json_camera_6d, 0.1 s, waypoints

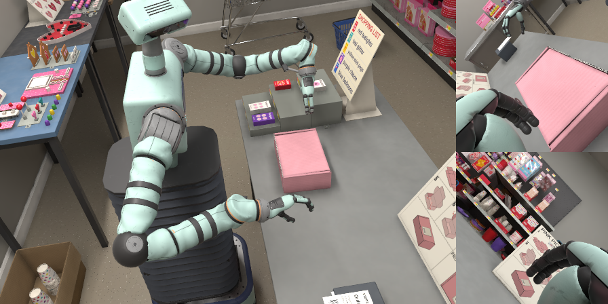R 207 175 1186, 69 48 54, 70 -63 -32, 50, tips 13 8 105, 17 70 105, 4 71 105. L 294 -166 1539, 13 77 62, -3 -62 78, 42, tips 13 -12 104, 18 -66 105, 3 -67 105. Base. Camera 1832, -12 -77 -63
{"right": {"position": [0.207, 0.175, 1.186], "rotation": [-0.188, -0.604, 0.774, 0.702, -0.634, -0.324], "gripper": 0.050, "thumb": [0.013, 0.008, 0.105], "index": [0.017, 0.070, 0.105], "middle": [0.004, 0.071, 0.105]}, "left": {"position": [0.294, -0.166, 1.539], "rotation": [-0.991, 0.121, 0.053, -0.034, -0.623, 0.781], "gripper": 0.042, "thumb": [0.013, -0.012, 0.104], "index": [0.018, -0.066, 0.105], "middle": [0.003, -0.067, 0.105]}, "base": [0.000, 0.000, 0.000]}

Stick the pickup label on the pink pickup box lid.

{"right": {"position": [0.208, 0.209, 1.141], "rotation": [-0.240, -0.589, 0.772, 0.709, -0.650, -0.275], "gripper": 0.050, "thumb": [0.013, 0.008, 0.105], "index": [0.017, 0.070, 0.105], "middle": [0.004, 0.070, 0.105]}, "left": {"position": [0.294, -0.167, 1.540], "rotation": [-0.990, 0.130, 0.045, -0.047, -0.627, 0.777], "gripper": 0.042, "thumb": [0.013, -0.012, 0.104], "index": [0.018, -0.066, 0.105], "middle": [0.003, -0.067, 0.105]}, "base": [0.001, 0.001, 0.000]}
